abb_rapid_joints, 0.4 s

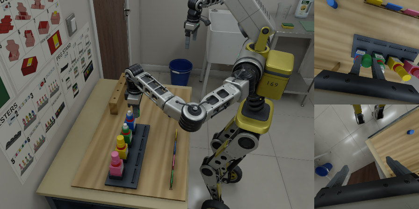R joints 132 32 -109 103 -55 87 -115, 389 -109 295, 0 0 -100, 0 100 0, 110. L joints 78 69 -66 90 86 -102 38, 444 416 166, -1 -1 -100, -31 95 0, 28. Torso joints 440. Base. Camera 19 1125 899, 32 -70 -64, -90 -43 2
T_ROB_R: MoveAbsJ [131.9,31.7,-109.1,103.2,-55.0,87.4,-115.3], vmax, fine, tool0;
T_ROB_R: g_MoveTo 110.0;
T_ROB_L: MoveAbsJ [77.7,69.0,-66.3,90.2,86.0,-102.3,38.1], vmax, fine, tool0;
T_ROB_L: g_MoveTo 28.0;
Set_torso [440.4];
Set_base [0.0,0.0,0.0];

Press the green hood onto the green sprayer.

T_ROB_L: MoveAbsJ [81.2,67.7,-66.2,74.7,82.4,-104.2,23.6], vmax, fine, tool0;
T_ROB_L: g_MoveTo 15.1;
